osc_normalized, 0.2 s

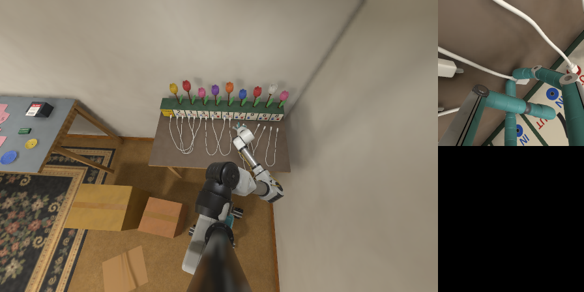R 41 -737 858, 28 -58 -76, 34 -68 64, 36, tips 0 54 154, 9 4 198, -8 4 198. Base. Head -72 66. Camera -12 -65 1991, 13 -38 -91, -95 -31 0

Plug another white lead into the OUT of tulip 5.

[0.009, -0.010, 0.151, -0.003, -0.003, -0.026, 0.76, 0.000, 0.000, 0.000, 0.000, 0.000, 0.000, 0.000, 0.000, 0.000, 0.000, 0.000, 0.000, 0.000, 0.000]
